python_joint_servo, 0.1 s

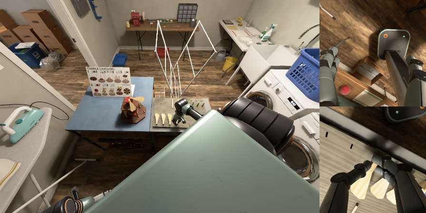R joints -10 29 86 31 -80 -82, 338 -409 869, -6 3 -100, 17 99 2, 1, tips 0 -11 146, 12 6 146, -12 9 147. L joints -35 5 138 2 -103 92, 225 255 1011, 0 4 -100, -3 -100 -4, 126, tips 0 75 145, 12 -74 147, -12 -74 147. Torso joints 934. Base. Camera 108 -45 1684, 45 -35 -82, -61 -79 0
right.servo_j([-0.176, 0.500, 1.506, 0.536, -1.395, -1.439])
right.gripper.move(0.001)
right.move_thumb(0.000, -0.011, 0.146)
right.move_index(0.012, 0.006, 0.146)
right.move_middle(-0.012, 0.009, 0.147)
left.servo_j([-0.618, 0.084, 2.412, 0.027, -1.789, 1.598])
left.gripper.move(0.126)
left.move_thumb(0.000, 0.075, 0.145)
left.move_index(0.012, -0.074, 0.147)
left.move_middle(-0.012, -0.074, 0.147)
torso.move(0.934)
base.move(0.000, 0.000, 0.000)

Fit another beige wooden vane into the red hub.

right.servo_j([-0.176, 0.511, 1.542, 0.516, -1.380, -1.417])
right.gripper.move(0.000)
right.move_thumb(0.000, -0.005, 0.143)
right.move_index(0.012, 0.004, 0.145)
right.move_middle(-0.012, 0.002, 0.144)
